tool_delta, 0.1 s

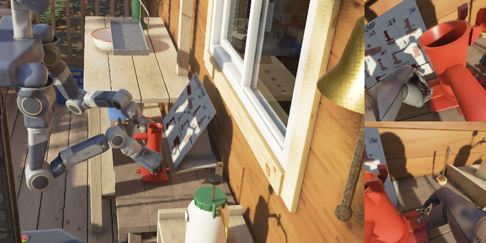R -29 1049 1608, 24 82 51, 91 -1 -42, 4, tips 15 33 124, 16 59 126, 6 45 63, -10 43 56, -22 42 51. L -66 1055 1770, 7 98 -20, -95 0 -32, 4, tips 16 -34 124, 16 -60 125, 7 -45 62, -10 -43 56, -22 -42 51. Base. Camera 1132, 3 47 88, 100 -6 0

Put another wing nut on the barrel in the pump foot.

R506483506503500497496t502516495i503484494m500500500r500501500l501499500 L500500500500500500496t501486496i502513496m500500501r500500500l500500500 B500500500
